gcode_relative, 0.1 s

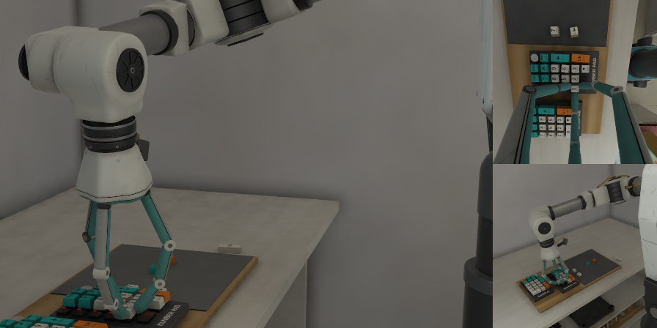R 457 50 48, -1 -15 -99, -85 53 -7, 16, tips 0 -16 199, 13 8 199, -10 6 199. Base. Camera 138 891 399, 20 -96 -20, -98 -20 1

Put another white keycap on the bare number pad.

G91 G1 X0.0 Y0.0 Z0.0 A0.0 B0.0 C0.0 S20.3
M100 (thumb) 0.0 -1.3 0.2
M100 (middle) -1.4 1.1 0.0
